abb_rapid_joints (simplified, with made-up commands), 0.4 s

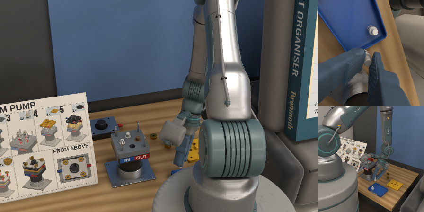R joints 11 49 124 23 26 -82, 383 -22 90, -25 23 -94, -71 61 34, 11. Torso joints 378. Base. Camera -619 366 1086, 77 -24 -59, -26 -96 5
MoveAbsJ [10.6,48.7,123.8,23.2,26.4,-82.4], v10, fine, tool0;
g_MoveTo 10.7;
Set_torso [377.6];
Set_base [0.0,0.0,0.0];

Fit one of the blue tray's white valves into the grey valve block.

MoveAbsJ [5.4,34.0,124.4,9.5,41.2,-79.6], v300, fine, tool0;
g_MoveTo 8.7;
Set_base [-0.1,0.1,0.0];
